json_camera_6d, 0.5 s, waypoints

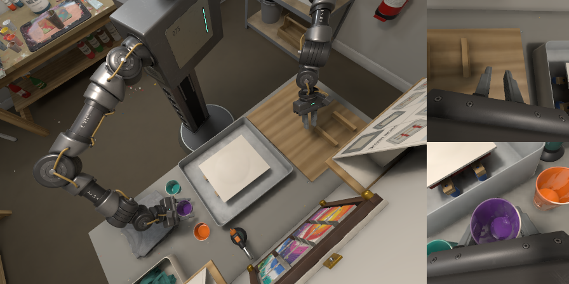R -105 288 839, 77 4 64, 27 88 -39, 59. L 406 -73 806, 31 79 53, -93 37 -1, 24. Base. Camera 915, -14 -37 -92
{"right": {"position": [-0.105, 0.288, 0.839], "rotation": [0.578, -0.472, -0.666, 0.271, 0.880, -0.389], "gripper": 0.059}, "left": {"position": [0.406, -0.073, 0.806], "rotation": [0.209, 0.487, -0.848, -0.927, 0.374, -0.014], "gripper": 0.024}, "base": [0.000, 0.000, 0.000]}

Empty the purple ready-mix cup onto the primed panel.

{"right": {"position": [-0.102, 0.297, 0.861], "rotation": [0.581, -0.470, -0.665, 0.265, 0.881, -0.391], "gripper": 0.058}, "left": {"position": [0.406, -0.074, 0.806], "rotation": [0.210, 0.487, -0.848, -0.927, 0.374, -0.014], "gripper": 0.024}, "base": [0.000, 0.000, 0.000]}
